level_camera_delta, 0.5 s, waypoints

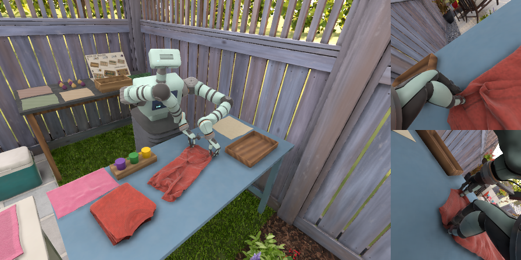R 9 760 1018, 3 99 -14, 75 -11 -66, 0, tips 11 32 105, 18 42 105, 5 43 106. L 139 760 927, -14 99 -3, -90 -12 41, 0, tips 13 -30 105, 18 -43 106, 4 -43 105. Base. Camera 775, 2 53 85, 100 -4 0

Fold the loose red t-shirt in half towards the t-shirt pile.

R504502496500500500500t505530485i498480490m499489494 L496501501500500500501t503469485i497521489m500509495 B500501500
